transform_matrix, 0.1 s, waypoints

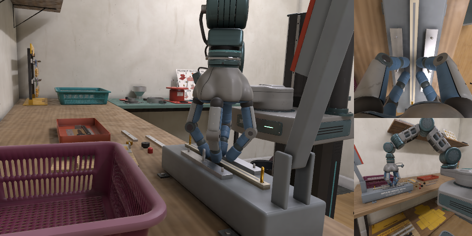R 501 248 85, 0 0 -100, -61 80 0, 27, tips 0 -23 157, 23 0 157, 0 22 157, -23 0 157. Camera 871 664 230, -54 -83 -15, -84 54 3
matrix: -0.796 -0.606 -0.002 0.501 -0.606 0.796 0.000 0.248 0.002 0.001 -1.000 0.085; gripper: 0.027; thumb: 0.000 -0.023 0.157; index: 0.023 0.000 0.157; middle: 0.000 0.022 0.157; ring: -0.023 0.000 0.157

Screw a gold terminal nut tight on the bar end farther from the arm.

matrix: -0.796 -0.605 -0.002 0.502 -0.605 0.796 0.000 0.248 0.002 0.001 -1.000 0.085; gripper: 0.032; thumb: 0.000 -0.025 0.158; index: 0.025 0.000 0.158; middle: 0.000 0.025 0.158; ring: -0.025 0.000 0.157
